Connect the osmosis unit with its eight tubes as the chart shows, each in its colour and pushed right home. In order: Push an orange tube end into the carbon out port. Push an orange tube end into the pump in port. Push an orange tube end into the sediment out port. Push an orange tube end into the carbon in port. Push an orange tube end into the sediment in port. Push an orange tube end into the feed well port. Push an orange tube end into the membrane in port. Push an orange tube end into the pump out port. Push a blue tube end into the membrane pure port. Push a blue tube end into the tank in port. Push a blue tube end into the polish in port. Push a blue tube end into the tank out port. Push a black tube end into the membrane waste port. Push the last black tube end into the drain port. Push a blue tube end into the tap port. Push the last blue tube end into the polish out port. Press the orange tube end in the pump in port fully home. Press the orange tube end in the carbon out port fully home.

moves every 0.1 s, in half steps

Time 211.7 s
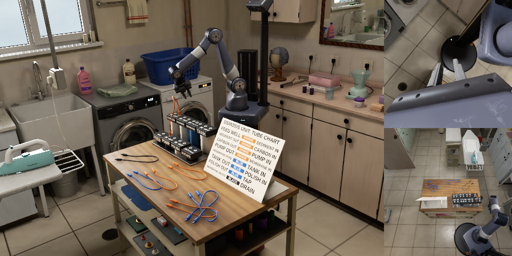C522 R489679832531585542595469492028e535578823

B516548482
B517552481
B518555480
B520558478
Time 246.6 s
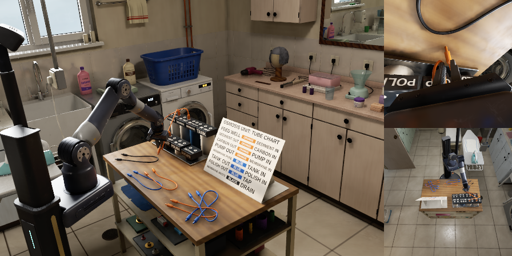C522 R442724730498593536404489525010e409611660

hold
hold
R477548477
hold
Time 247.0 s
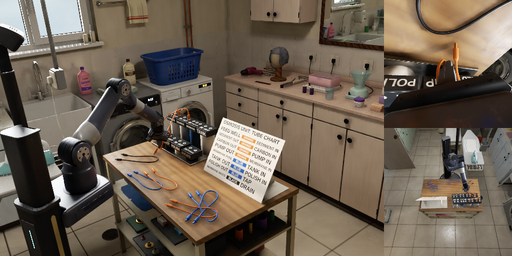C522 R442724730498593537404488525000e409611660

hold
hold
hold
hold
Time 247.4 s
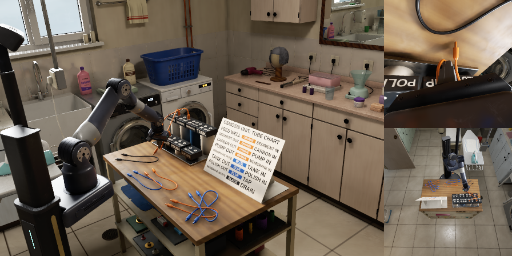C522 R442724730498593537404488525000e409611660

R500502500500500500500
hold
hold
hold
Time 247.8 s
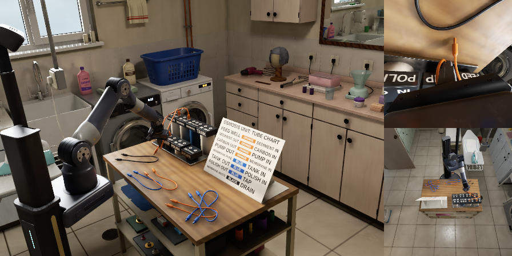C522 R443722731500592539404489525000e408610659

hold
R488516492490502508528
R486514489486508509500
R481510485479516513500
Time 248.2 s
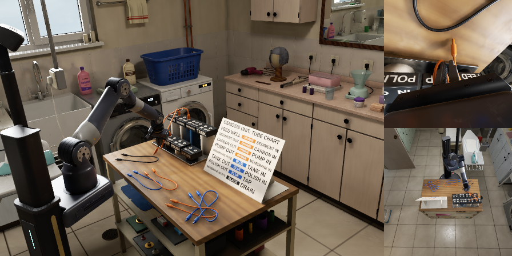C522 R442722730498594534406487530013e408610660

R475506481473520519500
R473502479471522519500
R471502477473520517500
R473504477481514515500
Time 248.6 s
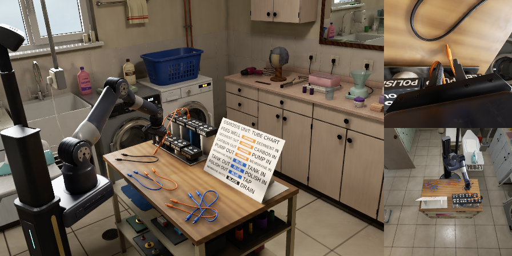C522 R438718729493598521413484546028e406610661

R475508477488508511500
R481514481490504508500
R483518483
hold
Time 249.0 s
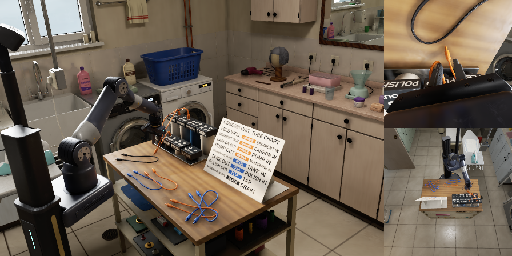C522 R437717728493598519414484548028e405609661

hold
R485530481
R481544481492502510500
R475558479492502512500
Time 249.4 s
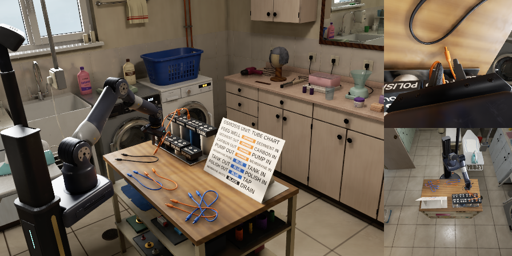C522 R437719729493598519414484548028e405610661

R471568477
R469572475489502514500
R469574473
R500502500500500500500
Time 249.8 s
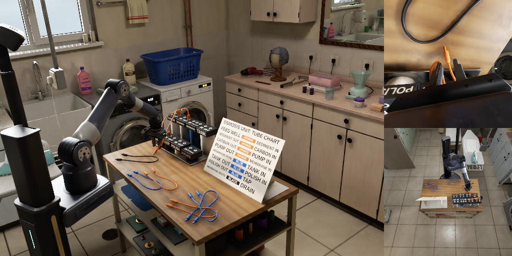C522 R438722731495597523413485547028e406612663

R498496496
hold
hold
hold
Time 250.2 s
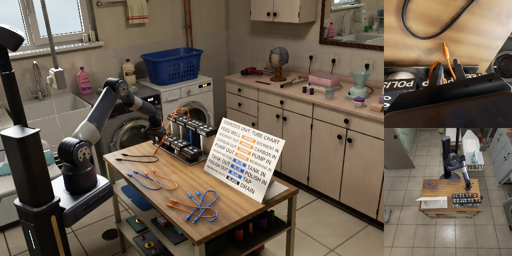C522 R438720731496597524412485546028e405611662

R491510488496502506500
R491500488496502502500
R492486490498500496500
R494470492500500492500
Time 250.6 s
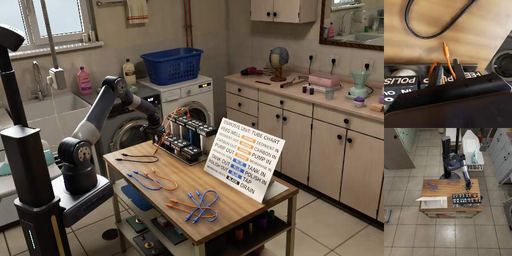C522 R438716731500597525412488546028e404608661

R496456492502500490500
R496450494505502488500
R494444490507502482500
R493442486507500478500
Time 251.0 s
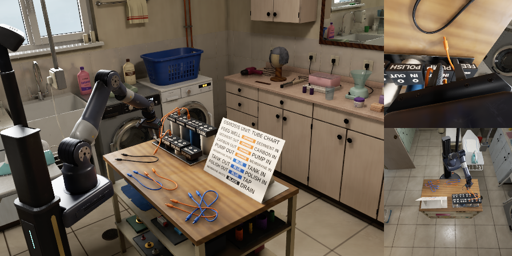C522 R437705729512595529411497546028e398599655

R491440482507500478500
R489442482509500478500
R491456486507500482500
R494476492502500490500
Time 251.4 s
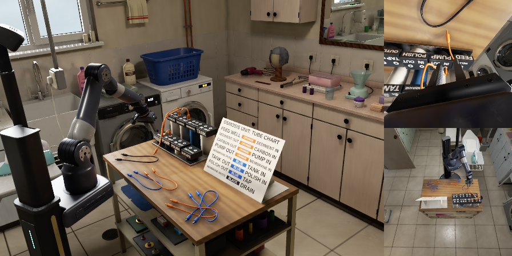C522 R435694725525591533412507546028e390589647

R498490496502500496500
hold
hold
hold
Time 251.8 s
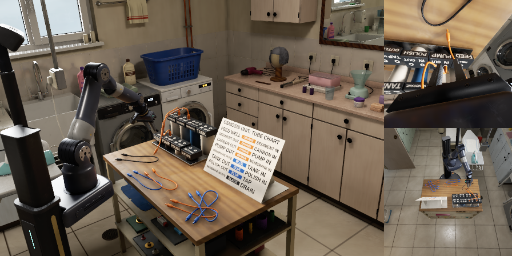C522 R435693725526590534412508546028e389588646

hold
hold
R502502498
hold
hold
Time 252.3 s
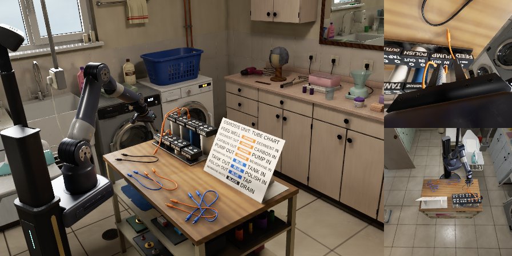C522 R435693725526590534412508546028e389588646

hold
R502492496502502500508
R504478490504506498500
R511460484510510498500
R517448481514514499500
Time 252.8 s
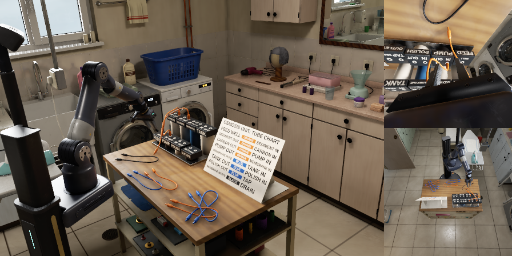C522 R436688723528589536414507550036e388586643

R529450477514514499500
R539464480514514499500
R549480480514514499500
R549486484512512499500
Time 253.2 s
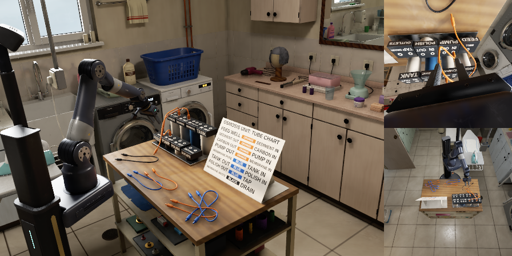C522 R444679719533584543420501560036e388582635

R539492488508508498500
R524496493504506498500
R512500497
R504502498502500500500
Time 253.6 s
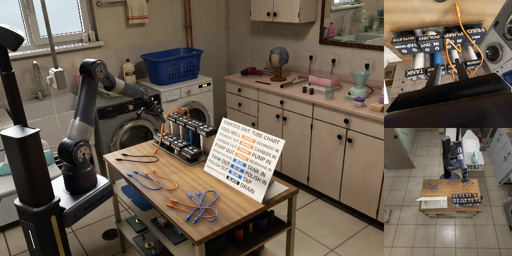C522 R450677717536582544423500564036e390582634

hold
R500502498500500500500
R500504500
R504512504
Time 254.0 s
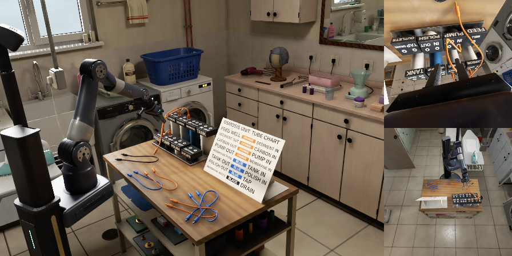C522 R450678717536582545423499563036e390582634

R508520510
R511530514
R515538519
R515536517
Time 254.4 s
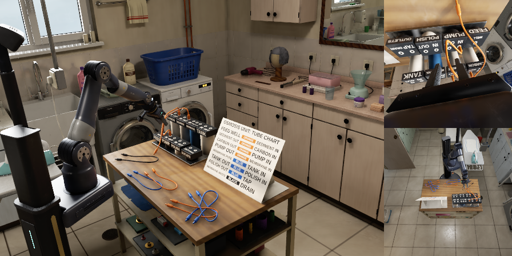C522 R453684720536582545423499563036e393585639

R509526512
R504512504
hold
R500502500
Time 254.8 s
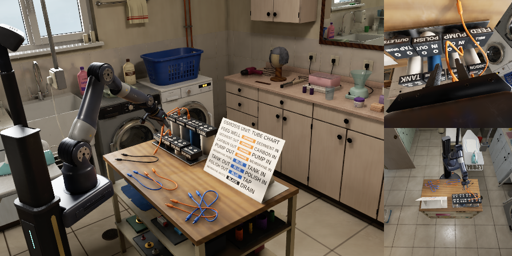C522 R454687722536582545423499563036e395587641

R500502500500500500464
hold
hold
hold
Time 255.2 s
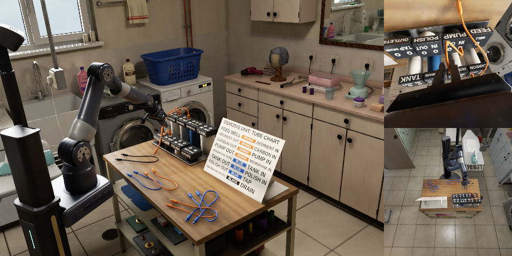C522 R454687722536582545423499563010e395587642

hold
hold
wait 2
R500496506
R503488516
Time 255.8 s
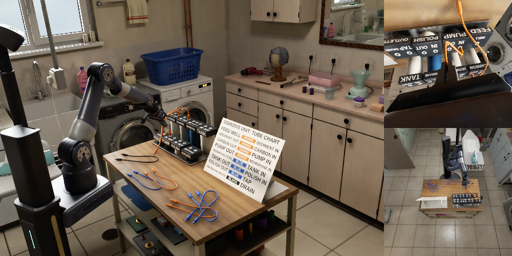C522 R454686723536582545423499563005e395588642

R507478530
R508470540
R508464548
R510464550
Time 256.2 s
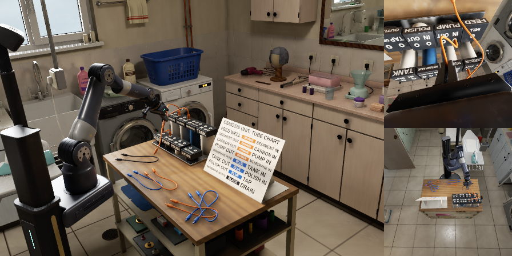C522 R456680731536582544423499564005e395589645

R510472554
R512480557500498500500
R512490559500496500500
R511496563
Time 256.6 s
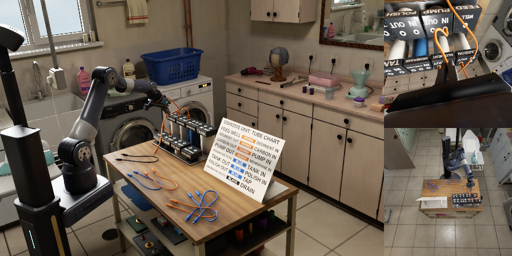C522 R459675743535582544422499563005e397595651

R511500567502496500500
R511502565
R511504561502496500500
R510502556
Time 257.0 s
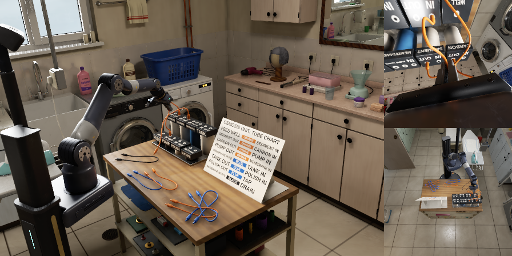C522 R461674758534582546420499561005e401606661

R506502542500498498500
R503502526500498498500
R501502512
hold
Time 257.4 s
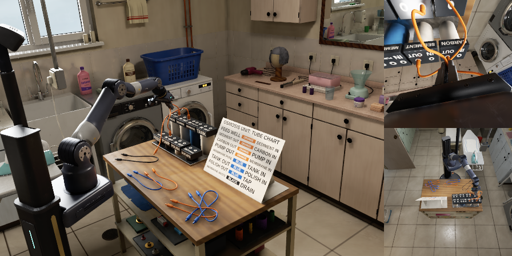C522 R462675765534582546420500560005e402612665

hold
hold
R500500498500500500523
hold
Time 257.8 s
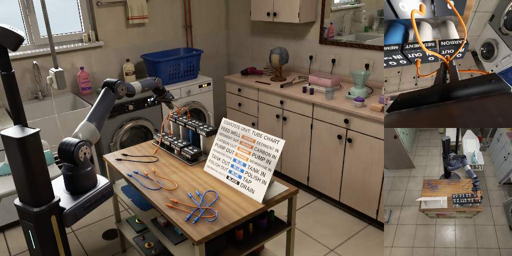C522 R462674765534582546420500560014e402612665

hold
hold
hold
hold
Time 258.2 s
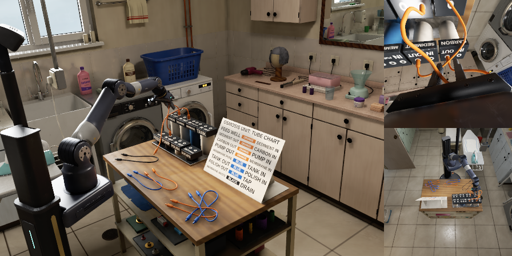C522 R462674765534582546420500560028e402612665

R498498496
R496490492
R491476486
R485460477
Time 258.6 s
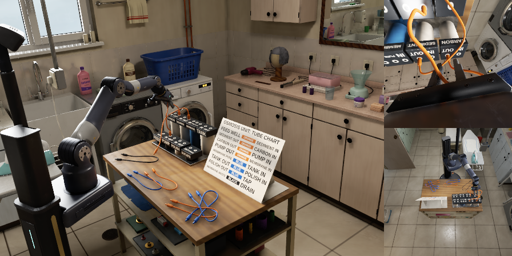C522 R461671762534582546420500559028e401610664

R475454467500500502500
R468456455498500504500
R458468440496500506500
R447482424494500510500
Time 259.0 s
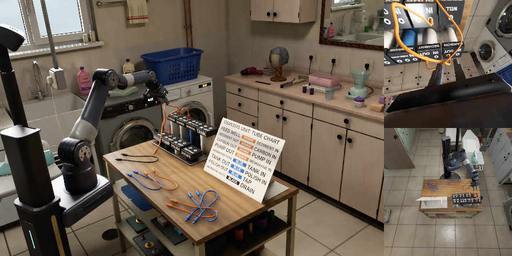C522 R453662751531584545420498559028e396597655

R440494413490500512500
R436504409489500514500
R436524413487500517500
R439546419485500519500
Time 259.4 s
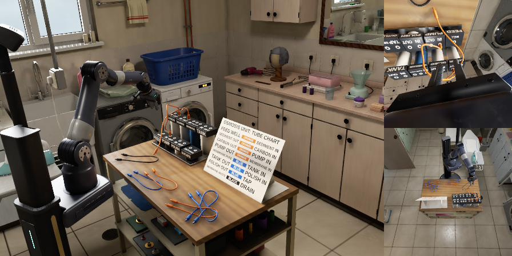C522 R439665733521590538420494560028e389585642

R445566428485500519500
R447574434485500517500
R456566446487500515500
R470546463492500512500
